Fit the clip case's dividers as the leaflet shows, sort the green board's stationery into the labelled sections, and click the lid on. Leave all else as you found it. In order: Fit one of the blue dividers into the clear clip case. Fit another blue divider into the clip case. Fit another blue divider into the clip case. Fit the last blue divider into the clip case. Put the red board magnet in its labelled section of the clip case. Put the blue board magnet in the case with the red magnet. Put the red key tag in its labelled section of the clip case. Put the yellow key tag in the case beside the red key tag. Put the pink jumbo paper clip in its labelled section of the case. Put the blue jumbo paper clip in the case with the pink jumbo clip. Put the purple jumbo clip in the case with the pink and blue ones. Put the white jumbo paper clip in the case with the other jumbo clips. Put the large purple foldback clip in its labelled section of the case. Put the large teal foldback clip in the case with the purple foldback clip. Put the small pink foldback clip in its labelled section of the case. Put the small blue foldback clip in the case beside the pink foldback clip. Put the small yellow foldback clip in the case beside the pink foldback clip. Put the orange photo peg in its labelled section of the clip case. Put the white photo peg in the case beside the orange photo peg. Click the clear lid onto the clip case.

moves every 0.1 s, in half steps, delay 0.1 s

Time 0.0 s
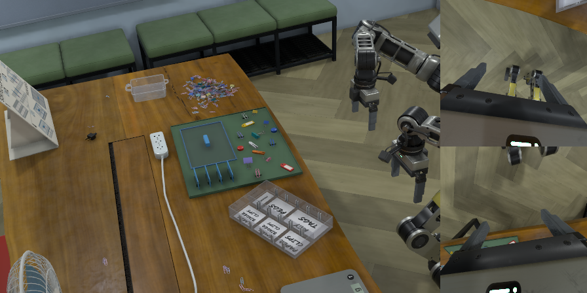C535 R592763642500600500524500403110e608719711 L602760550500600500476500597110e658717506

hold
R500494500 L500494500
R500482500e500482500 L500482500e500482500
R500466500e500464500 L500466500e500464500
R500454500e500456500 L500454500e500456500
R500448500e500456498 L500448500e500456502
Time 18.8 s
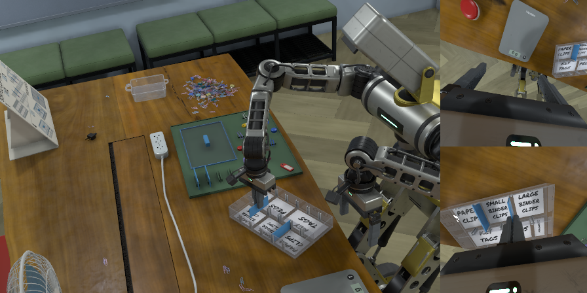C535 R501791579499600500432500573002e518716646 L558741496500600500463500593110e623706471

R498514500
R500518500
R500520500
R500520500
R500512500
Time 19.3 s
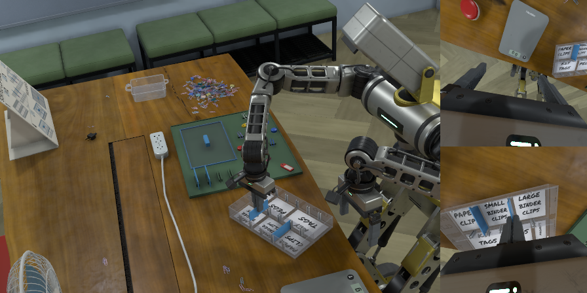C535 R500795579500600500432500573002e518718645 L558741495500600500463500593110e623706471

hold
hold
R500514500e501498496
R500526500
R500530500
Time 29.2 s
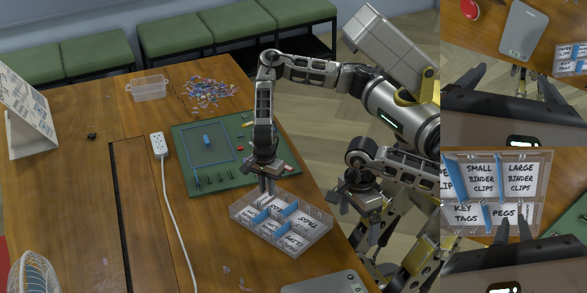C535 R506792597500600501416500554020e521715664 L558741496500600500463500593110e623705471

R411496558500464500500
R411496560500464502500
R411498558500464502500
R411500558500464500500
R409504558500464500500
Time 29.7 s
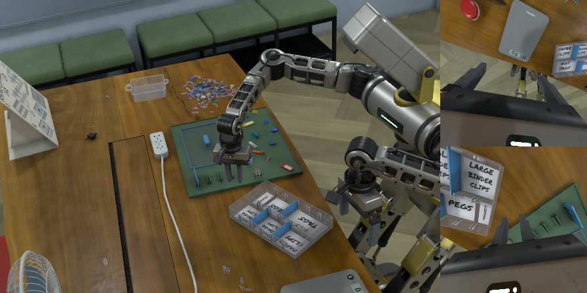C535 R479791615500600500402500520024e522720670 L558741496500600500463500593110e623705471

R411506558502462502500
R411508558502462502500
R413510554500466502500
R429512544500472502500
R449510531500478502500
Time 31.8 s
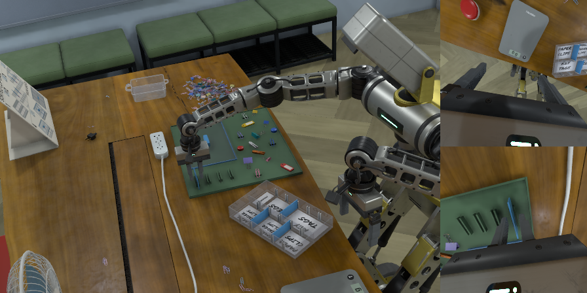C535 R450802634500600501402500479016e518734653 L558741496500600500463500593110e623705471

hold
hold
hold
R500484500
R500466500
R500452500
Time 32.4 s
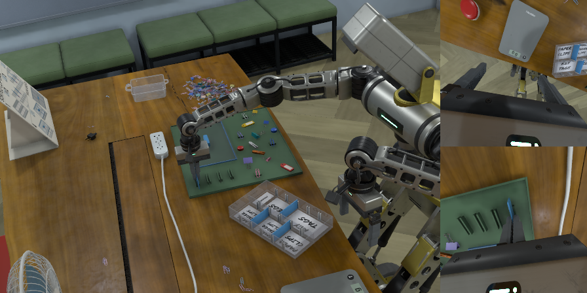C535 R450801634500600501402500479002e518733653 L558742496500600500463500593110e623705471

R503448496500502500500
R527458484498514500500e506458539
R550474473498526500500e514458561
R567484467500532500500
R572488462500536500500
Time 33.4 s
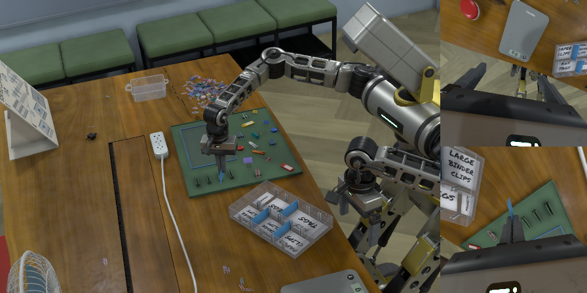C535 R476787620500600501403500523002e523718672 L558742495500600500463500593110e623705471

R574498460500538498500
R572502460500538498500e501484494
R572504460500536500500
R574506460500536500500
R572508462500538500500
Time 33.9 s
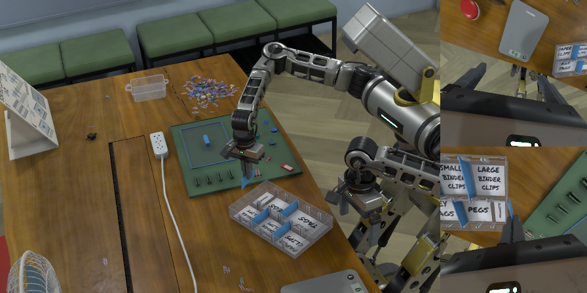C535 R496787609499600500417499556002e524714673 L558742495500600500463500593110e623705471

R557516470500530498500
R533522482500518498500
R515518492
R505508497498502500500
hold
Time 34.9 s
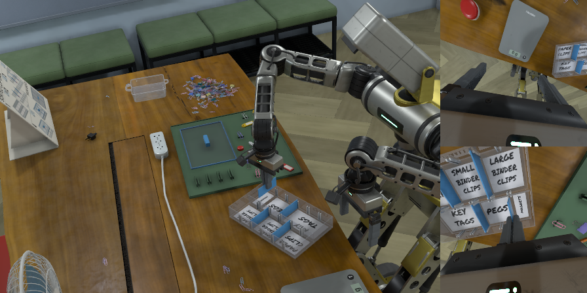C535 R509792602501600501432500573002e523715669 L558741496500600500463500593110e623705471

R500520500
R500518500
R500512500
hold
hold
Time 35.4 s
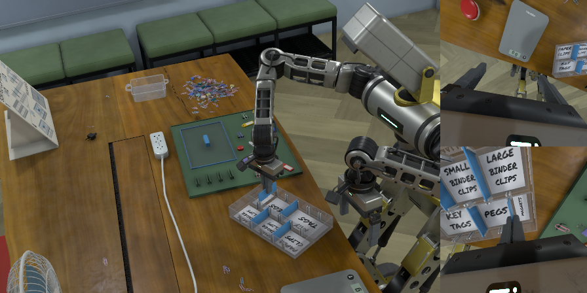C535 R509797602501600501432500573002e522717668 L558742495500600500463500593110e623705471

hold
R500512500
R500526500
R498532500
R498528500500500502514
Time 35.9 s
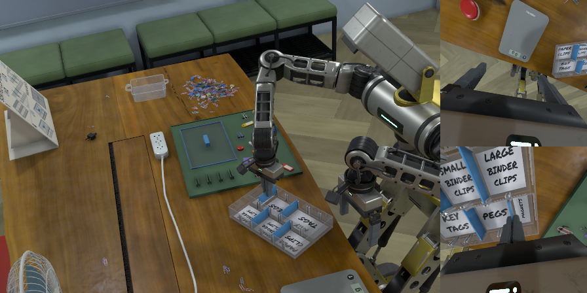C535 R509800602501600501432500573002e522718667 L558741495500600500463500593110e623705471

R500516500
R502506500500500500500
hold
R500500500
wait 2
R500470500
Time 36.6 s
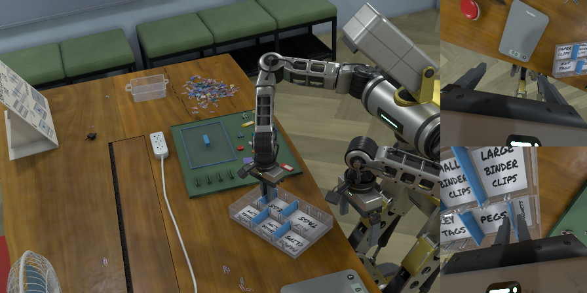C535 R509803602500600501432500573016e521720667 L558741496500600500463500593110e623705471

R497444508500502500506e510470516
R488452545500514500500e521474548
R478472584500524500507e533494578
R473486603500530500500e542504587
R471492607500532500506e547508581
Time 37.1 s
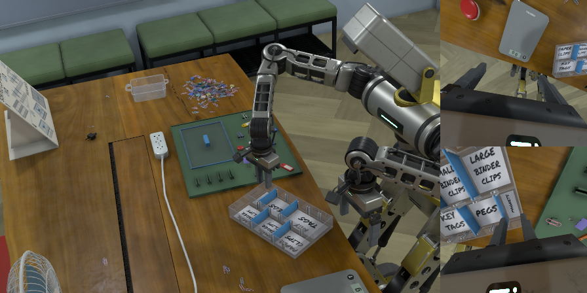C535 R505793615500600501442500581029e528716682 L558741496500600500463500593110e623705471

R471494605500530500500e550512576
R471496607500530500500
R471502607502532500500
R471504607502532500500
R473506607500530500500
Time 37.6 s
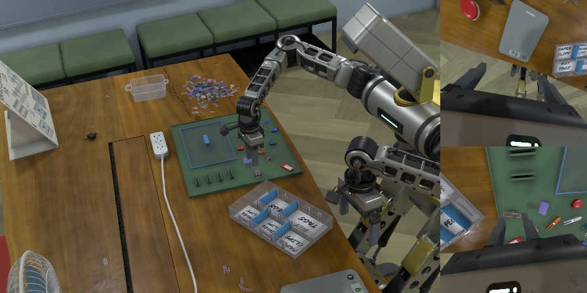C535 R498793641500600500466500594035e540720697 L558741496500600500463500593110e623705471

R471508607500530500503
R471512605502532500500
R471516601502530502500
R478516584502524502500
R483514560500518500500
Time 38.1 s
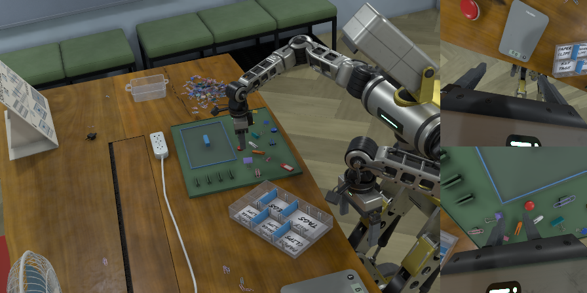C535 R490795671500600500495500600038e551726707 L558742495500600500463500593110e623705471

R490508531500510500500
hold
hold
hold
hold
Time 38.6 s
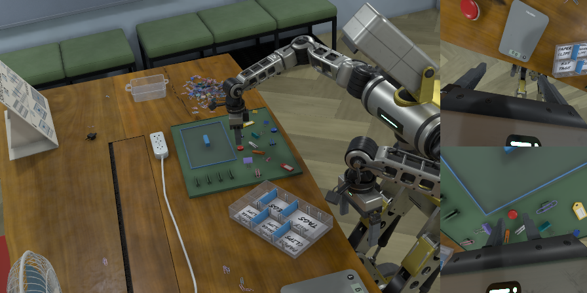C535 R488797679500600500504500600038e552727708 L558741495500600500463500593110e623705471

R505520497
R507540493
R505542495
R500532498
R500518500
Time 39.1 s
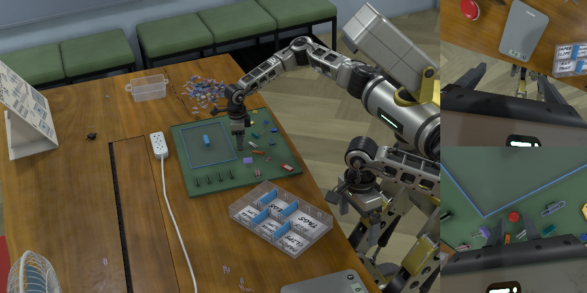C535 R489804678500600500504500600038e551727707 L558741496500600500463500593110e623705471

hold
R500500500
R500500500500500500462
hold
hold
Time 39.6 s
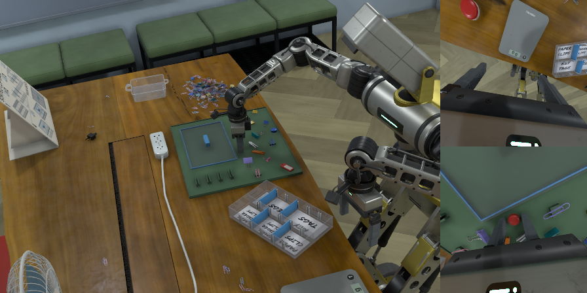C535 R489806678500600500504500600022e551728707 L558741496500600500463500593110e623705471

hold
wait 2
R500476500
R501452494500502500500
R509448463500512500500
R516458430500524500500
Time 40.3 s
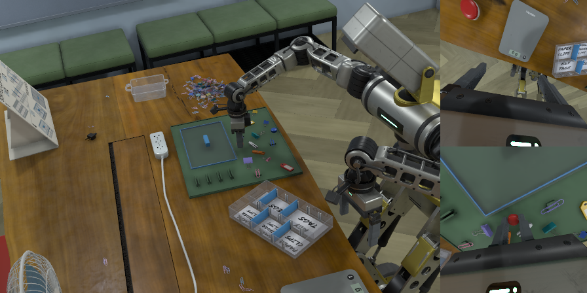C535 R489799676500600500506500600022e552727708 L558741496500600500463500593110e623705471

R519468408500530500500
R522474402500530498500
R522480400500530498500e460478468
R523486398500532500500e459474464
R523490396500532500500e454474455
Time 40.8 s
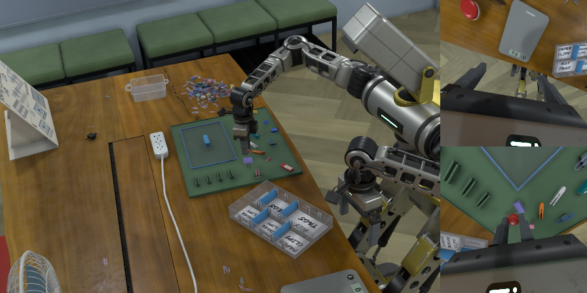C535 R495792650500600501533499594022e545724703 L558741496500600500463500593110e623705471

R525494396498532500500
R525498396498532500500
R523504398500532500500
R523510398500532500500
R522514402498532500500
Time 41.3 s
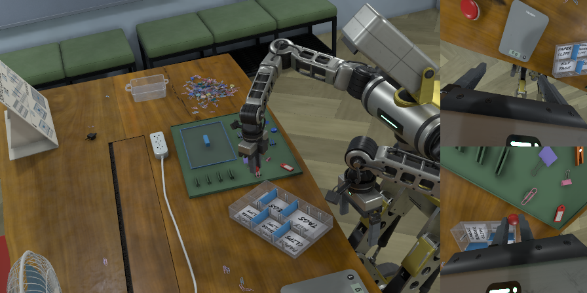C535 R502792619500600501563499578022e529718683 L558741495500600500463500593110e623705471

R517518422498526500500
R512518445498518500500
R506510473e490496474
hold
hold
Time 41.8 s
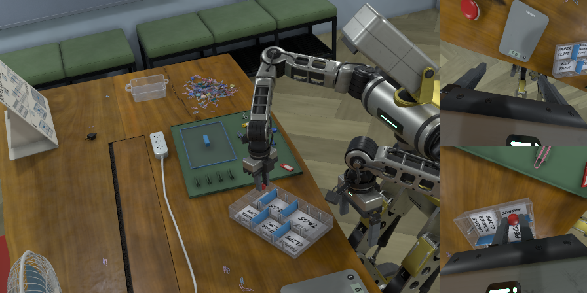C535 R505795606500600500573500568022e523717672 L558741495500600500463500593110e623705471

R500500500500502500500
R500500500
hold
R500504502
R500520500
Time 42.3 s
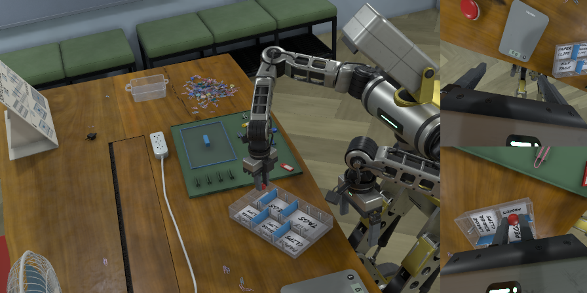C535 R505795606500600500574500568022e523717672 L558742496500600500463500593110e623705471

R498538500
R498546500
R498544502
R498532502
R500518500500498500510
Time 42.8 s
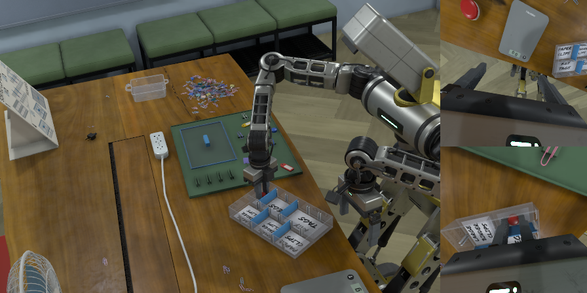C535 R505805606500600500574500568022e522722670 L558741495500600500463500593110e623705471

R500508500500498500508
hold
R500500500
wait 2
R500484500
R500466500
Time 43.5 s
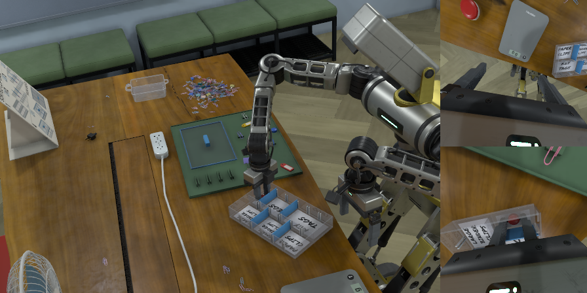C535 R505807606500600500573500568030e522723670 L558741495500600500463500593110e623705471

R500450500
R501444506
R508458544500490500500
R515476581500480500503e540490576
R516488599500478500500
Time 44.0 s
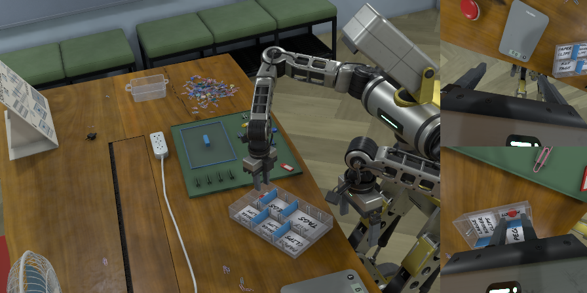C535 R505795610500600500571500571030e525718676 L558742495500600500463500593110e623705471

R517492604500476500500
R517494604502476500500
R517496604502476498503
R516498603500476498500
R517500604500476500500
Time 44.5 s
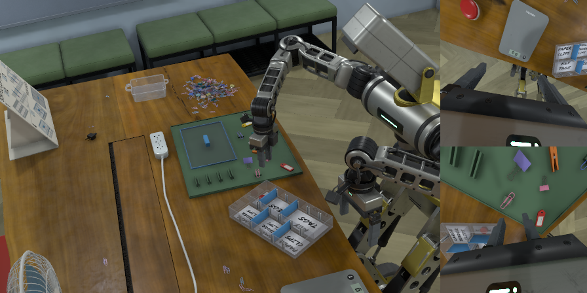C535 R510793639500600500553500585036e543722701 L558742496500600500463500593110e623705471

R517500604502476500500
R517502604502476500500
R516504603502476500500
R516506603502476498500e587540527
R517508604500476498500e579540515
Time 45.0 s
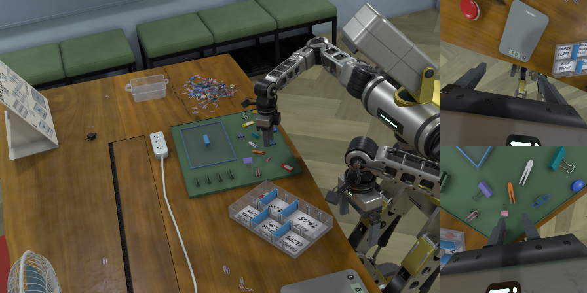C535 R515793667499600500532500595036e569733716 L558741496500600500463500593110e623705471

R517510604500476500500e572532508
R517512604502476500500e564522505
R516514597502476500500e552518501
R513514579502480500500
R508512558502486500500
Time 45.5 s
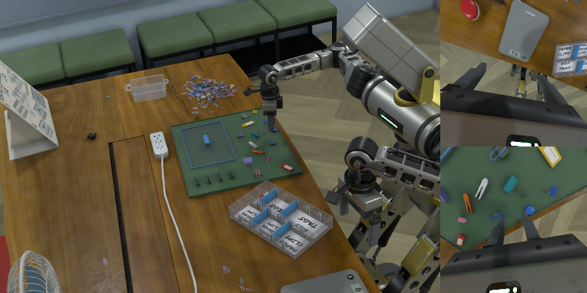C535 R520796696500600500510500600036e589742718 L558742495500600500463500593110e623705471

R504506531
R501502508500498500500
hold
hold
R500508498500490500500
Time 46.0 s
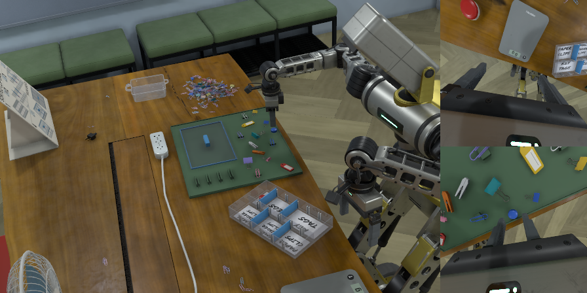C535 R521797704500600500503500600036e592742718 L558741495500600500463500593110e623705471

R501518496500478500500
R503524496500474500500
R503524496500476500500
R500528498500486500500e500504500
R500530500e498510498
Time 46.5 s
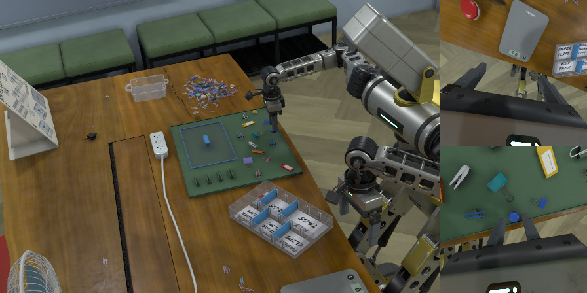C535 R522803703500600500485500599036e592741718 L558741496500600500463500593110e623705471

R500518500e500502500
Re500498500
hold
R498500500500498500464
hold
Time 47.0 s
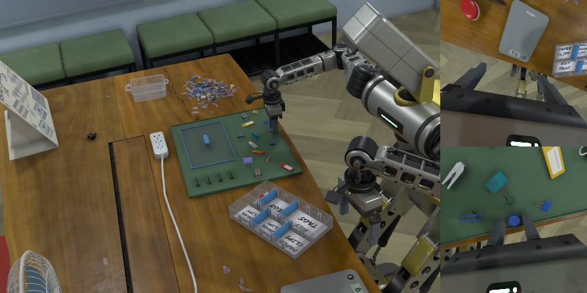C535 R522806703500600500484500599032e591742718 L558741496500600500463500593110e623705471

R500500500500500500500
hold
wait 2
R500474500
R499452494500502500500
R495452461500512500500
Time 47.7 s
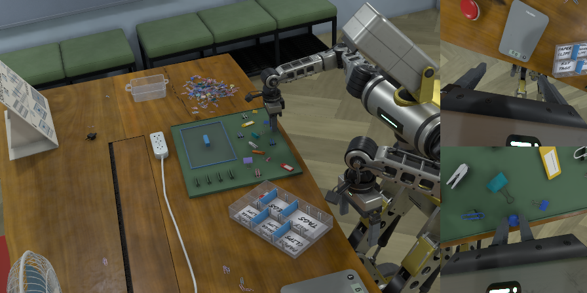C535 R521802703500600500484500599022e592742718 L558741496500600500463500593110e623705471

R486464425500522500500e464498499
R483472405500528500500
R482476398500530500500
R483480396498530500500
R483484396498532500500
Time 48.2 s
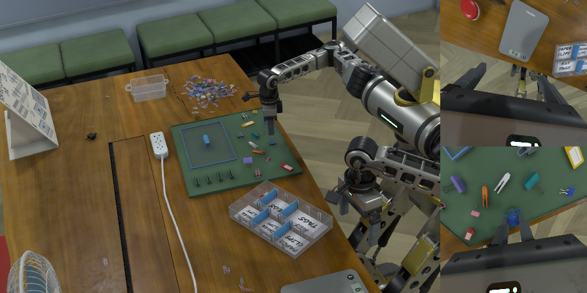C535 R517793680500600501507499600022e581739718 L558741496500600500463500593110e623705471

R483488396500532500500
R483492396498530500500
R481494396498530500500
R481494396500532500500
R481496394500532500500e410454439
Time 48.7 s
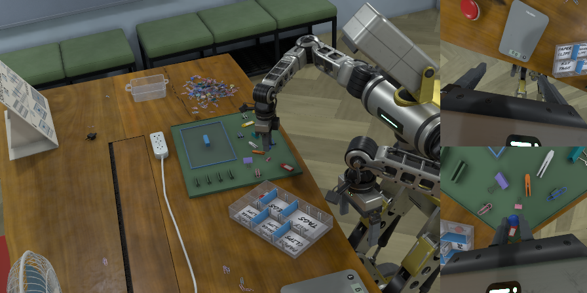C535 R512791651500600501535499594022e557728711 L558741496500600500463500593110e623705471

R481500394498530500500
R481502396498530502500
R483506396498532502500
R482510398500532500500
R482514402500530500500
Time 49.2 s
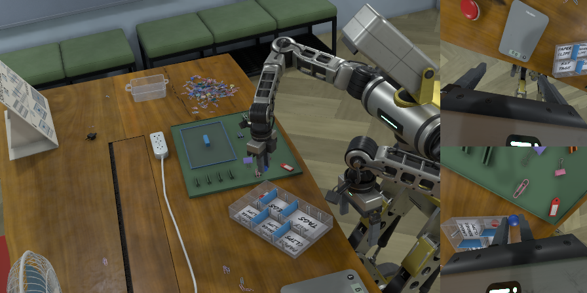C535 R507792619500600501564499577022e530717684 L558741496500600500463500593110e623705472

R485516419498524502500
R490514442498516502500
R494508471498508500500
R497502492
hold
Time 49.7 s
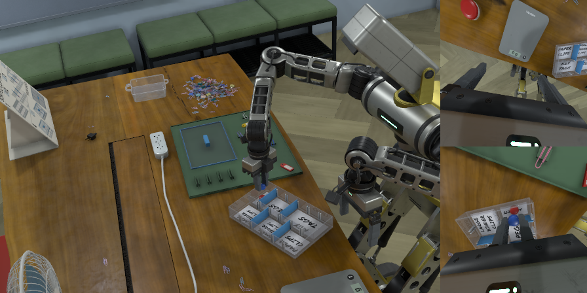C535 R504795606500600500573500568022e523718672 L558742495500600500463500593110e623705472

hold
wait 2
R502516502
R502532502
R500536502e495506491
R500532502502502502500e495506491
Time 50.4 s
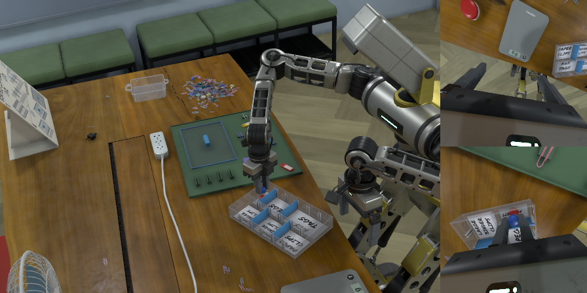C535 R505799606500600500573500568022e523719672 L558741496500600500463500593110e623705471

R500526500e497510495
R500518500500500500510e498506498
R500508500500500500508e500506502
Re500500500
hold
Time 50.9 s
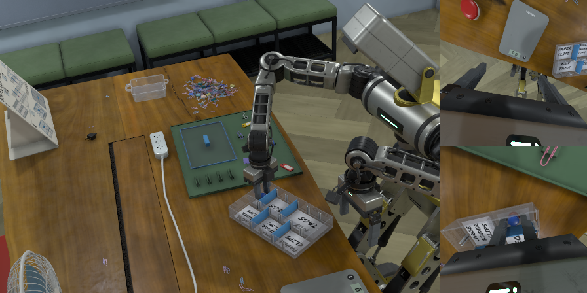C535 R505804606500600501574500567030e522721670 L558741495500600500463500593110e623705471

hold
hold
R500466500
R503436505
R520444531
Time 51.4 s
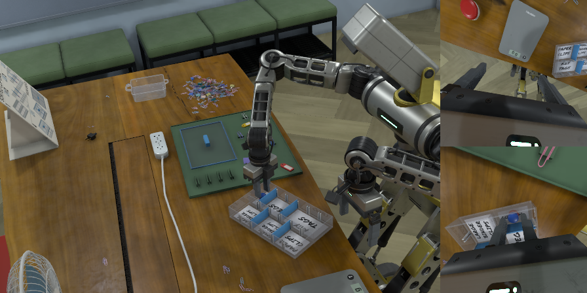C535 R505799606499600501574500567030e523720671 L558742495500600500463500593110e623705471

R538468562500500498503
R546484577
R547494579
R547502579500500500500
R547506579
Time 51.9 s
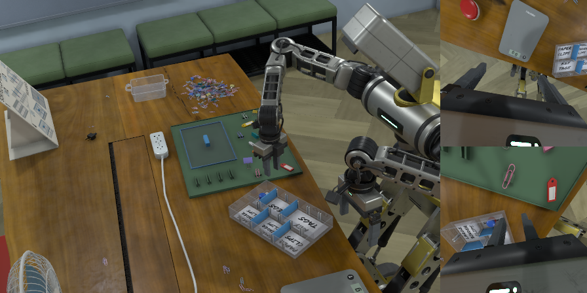C535 R516793624500600500574500567033e533718689 L558742495500600500463500593110e623705471

R547512578
R544518573
R534520557
R525518540
R513510520
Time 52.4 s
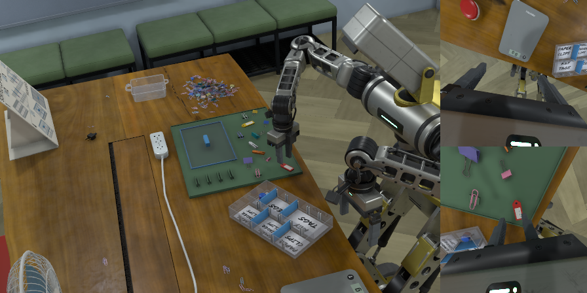C535 R527797643499600500574501567033e552727708 L558741496500600500463500593110e623705471

hold
R500500500
hold
R500504500
R500520498
R501536496500502500500
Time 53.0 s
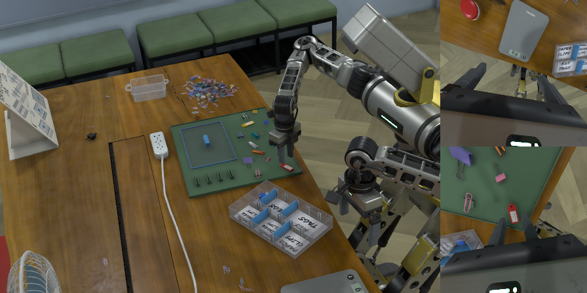C535 R528798645500600500574500567033e555728710 L558741496500600500463500593110e623705471

R498540498
R498534500
R500518500
R502506500
hold
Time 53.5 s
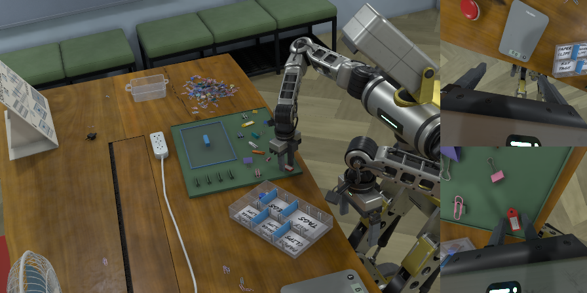C535 R528806644500600500574500567033e552729708 L558741496500600500463500593110e623705471

R500500500500500500467
hold
hold
hold
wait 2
R500474500
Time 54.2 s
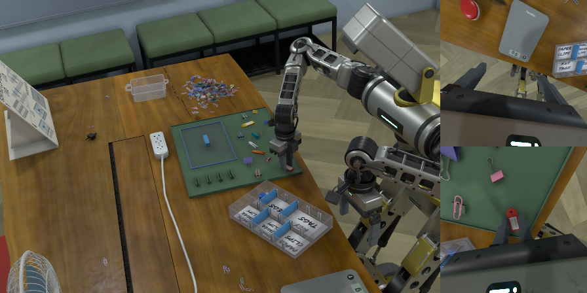C535 R528806644500600500574500567020e552729708 L558741496500600500463500593110e623705471

R501450494
R501448462
R503456426
R504464404
R505472394
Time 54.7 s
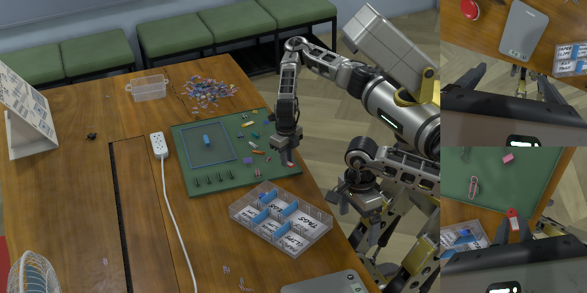C535 R528795633500600501574500567020e546725704 L558742495500600500463500593110e623705471

R507480392
R507488392498498498500
R505494392
R505500392
R505508392
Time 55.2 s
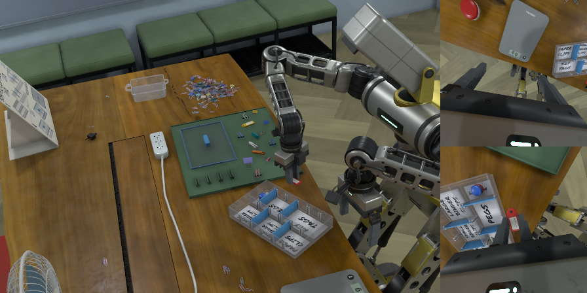C535 R530791603501600501574499567020e525718675 L558741496500600500463500593110e623705471

R505514396
R504518416
R502518442
R500512470
hold
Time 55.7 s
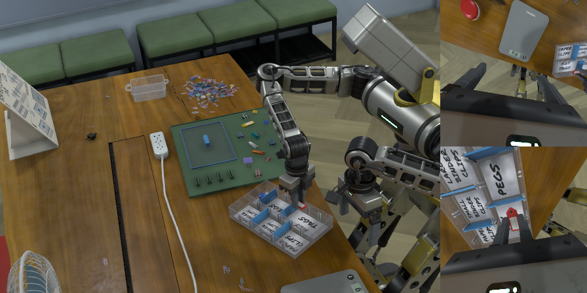C535 R531795580501600501574499568020e518721649 L558741495500600500463500593110e623705471

hold
hold
R498520502
R498540502500498502500
R500548500
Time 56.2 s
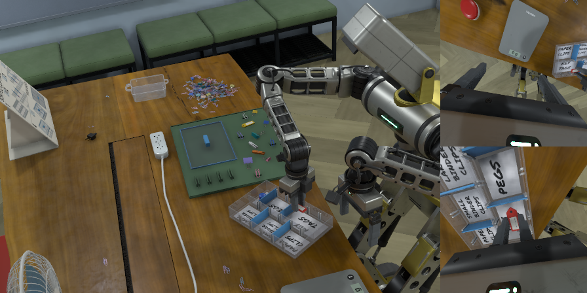C535 R531798580500600500574500568020e518722648 L558741496500600500463500593110e623705471

R500544500
R500532500
R500520502500500500510e499506496
R500508500500500500507e501498496 Le500498500
hold
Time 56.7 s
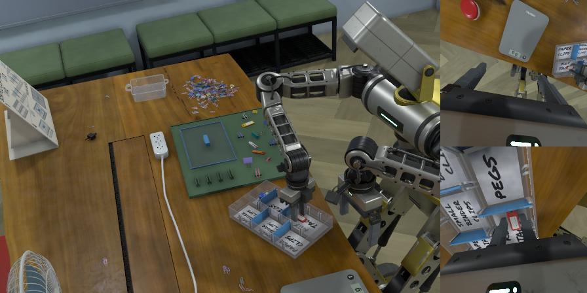C535 R531807580500600500573500568030e517727647 L558741495500600500463500593110e623704471

hold
hold
hold
R500502500
hold
hold
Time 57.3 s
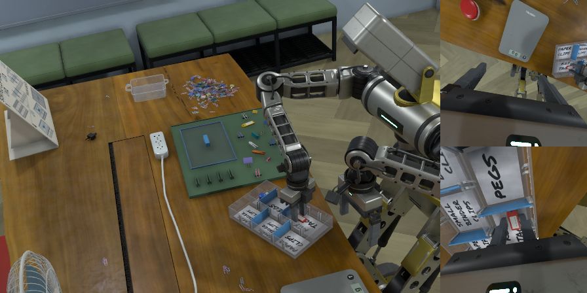C535 R531807580500600500573500568027e517727646 L558741495500600500463500593110e623705471

R500482500
R500464500
R500450500
R499446508500498500500
R490460545500488500500
